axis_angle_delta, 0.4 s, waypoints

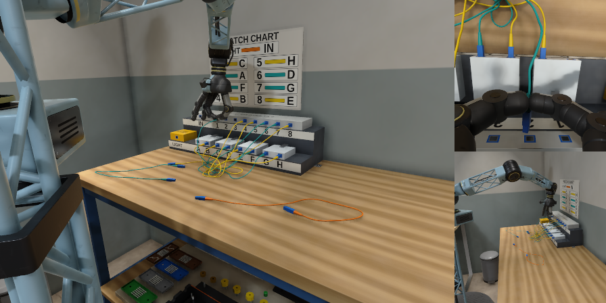R 761 -459 155, -4 10 -99, 78 63 4, 0, tips 0 -13 158, 30 100 174, 0 7 161, -30 100 174. Base. Camera -366 -271 347, 94 -19 -28, -21 -98 -4

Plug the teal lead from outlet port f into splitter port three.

position: 2.0 1.9 0.1; rotation: 0.61 -0.78 -0.13 20.1; thumb: 0.0 0.2 -0.1; middle: 0.0 -0.6 -0.4
base: 0.0 0.0 0.0
